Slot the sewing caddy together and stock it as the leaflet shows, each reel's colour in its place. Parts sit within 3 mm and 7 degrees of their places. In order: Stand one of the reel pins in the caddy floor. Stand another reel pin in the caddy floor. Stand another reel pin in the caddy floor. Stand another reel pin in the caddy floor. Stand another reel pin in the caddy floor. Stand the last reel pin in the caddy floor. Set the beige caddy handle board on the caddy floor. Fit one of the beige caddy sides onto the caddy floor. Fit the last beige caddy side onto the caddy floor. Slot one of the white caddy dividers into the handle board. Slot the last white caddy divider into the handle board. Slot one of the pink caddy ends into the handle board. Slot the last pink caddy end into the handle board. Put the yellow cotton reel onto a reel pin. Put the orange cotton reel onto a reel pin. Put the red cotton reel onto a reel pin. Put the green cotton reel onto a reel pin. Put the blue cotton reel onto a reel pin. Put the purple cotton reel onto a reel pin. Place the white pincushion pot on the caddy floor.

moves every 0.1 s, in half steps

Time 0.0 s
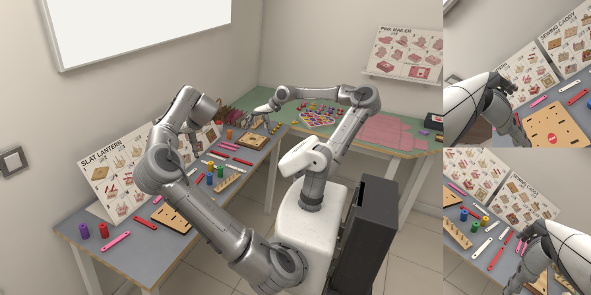C532 R550676577500600500411500545104t509490633i525612635m507613635r489613631e645613522 L467656494500600500589500455104t509510633i525388635m506387635r489387631e464610399

R501498496 L501498496
R501494496 L501496496
R501486498e497490503 L501488496e499490504
R501474498e498478506 L501476496e499478504
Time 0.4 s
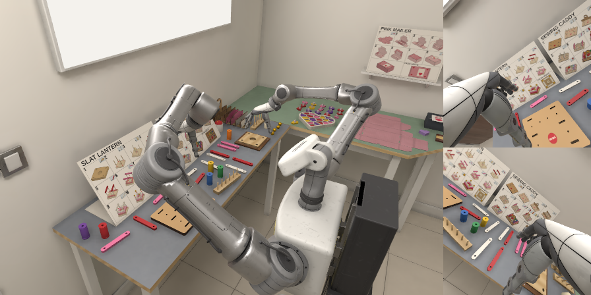C532 R549674577500600500411500545104t509490633i525612635m507613635r489613631e645613522 L467654494500600500589500455104t509510633i525388635m506387635r489387631e464609399

R501464496e498466506 L501464496e499466504
R503456497e497460503 L502456499e501460504
R503448497e498456501 L502448499e503456505
R501446496e498456501 L501446496e501456502
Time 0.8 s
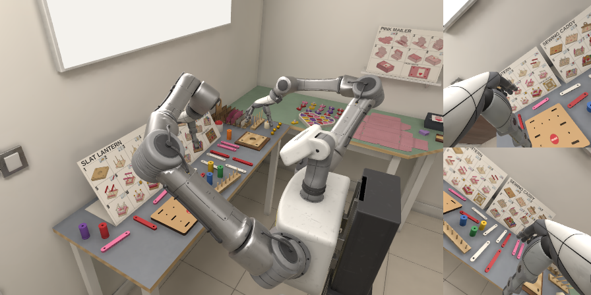C532 R550666577500600500411500545104t509490633i525612635m507613635r489613631e645604521 L467645494500600500589500455104t509510633i525388635m506387635r489387631e465601399

R501450498e497458503 L501452496e499458502
R501456498e497460505 L501458496e499460504
R501458498e497460505 L501458498e499460504
R501456496e497460503 L501456498e499460504
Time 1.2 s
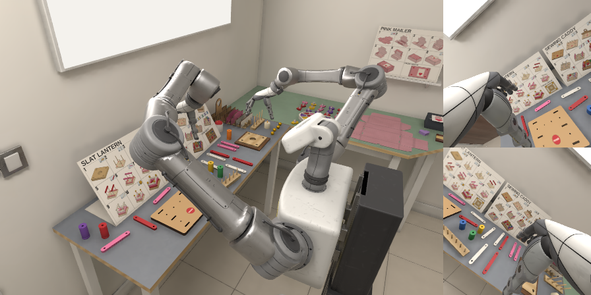C532 R550655577500600500411500545104t509490633i525612635m507613635r489613631e645595521 L467634494500600500589500455104t509510633i525388635m506387635r489387631e465591399

R501454496e497460503 L501456496e499460504
R501454496e497460503 L501456496e499460502
R501458496e497462505 L501458496e499462504
R501458498e498462506 L501458496e499462504
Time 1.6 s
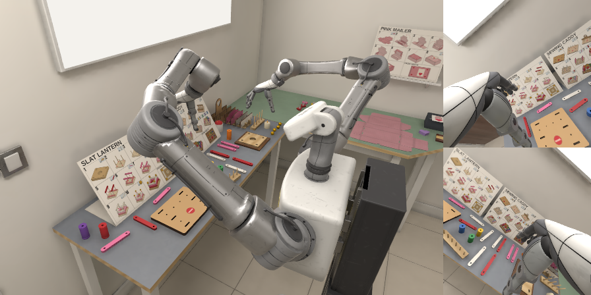C532 R549646577500600500411500545104t509490633i525612635m507613635r489613631e645586521 L467625494500600500589500455104t509510633i525388635m506387635r489387631e465582399

R501458498e497460505 L501460496e499460504
R501456496e497458503 L501456498e501460504
R503458497e499460504 L501458496e499460504
R503456497e498460506 L501458496e499460504
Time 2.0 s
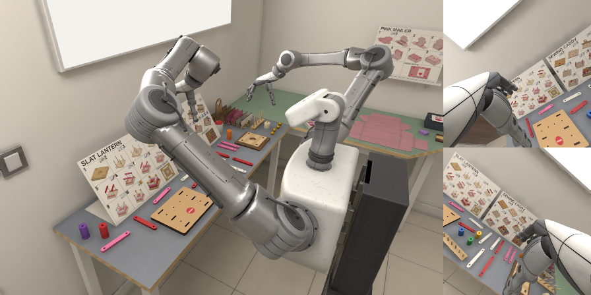C532 R550637577500600500411500545104t509490633i525612635m507613635r489613631e645576521 L467616494500600500589500455104t509510633i525388635m506387635r489387631e465573399

R501454496e497458505 L501456496e499458504
R501456496e497458505 L501456496e499460504
R501464496e496460507 L501464496e499462504
R501474498e498468508 L501474496e497470503
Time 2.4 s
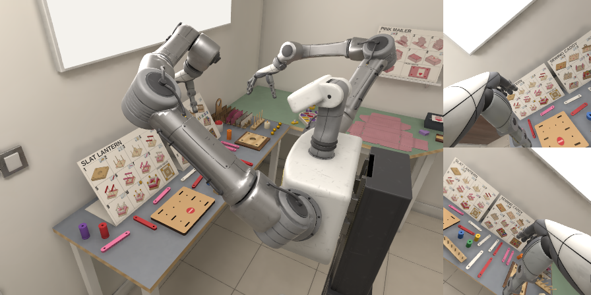C532 R550629577500600500411500545104t509490633i525612635m507613635r489613631e645567521 L467609494500600500589500455104t509510633i525388635m506387635r489387631e464564399

R501486498e496482507 L501484496e499484504
R501494496e497496505
hold
hold
L503498497
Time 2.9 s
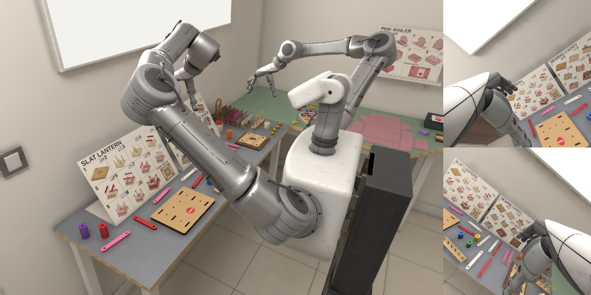C532 R549628577500600500411500545104t509490633i525612635m507613635r489613631e645565522 L467607494500600500589500455104t509510633i525388635m506387635r489387631e464562399

hold
B500498501
B498493503
B496485506
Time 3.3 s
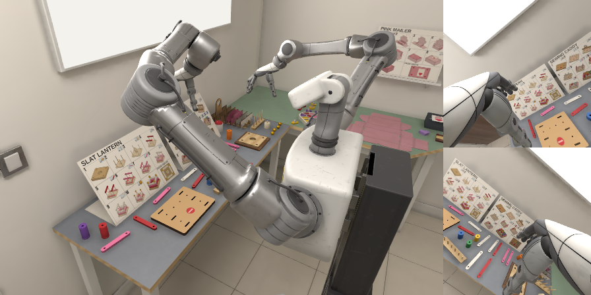C532 R549628577500600500411500545104t509490633i525612635m507613635r489613631e645565523 L467607494500600500589500455104t509510633i525388635m506387635r489387631e465562399

B494477510
L508496502 B492470514
B491463516
B490457519
